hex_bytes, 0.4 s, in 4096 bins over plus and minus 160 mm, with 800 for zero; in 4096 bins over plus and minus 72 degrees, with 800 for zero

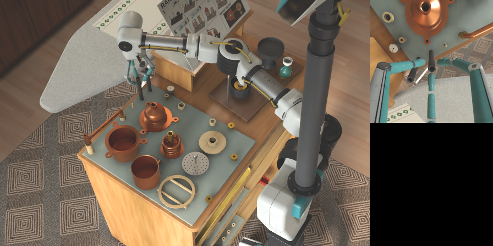R -242 1477 1272, -3 100 2, -100 -3 9, 30, tips 0 -22 200, 19 11 200, -19 11 200. Base. Camera 1615, -3 81 58, 100 4 0

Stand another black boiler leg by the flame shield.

7FE7F5967800800800D46800800800800800800800800800800800800
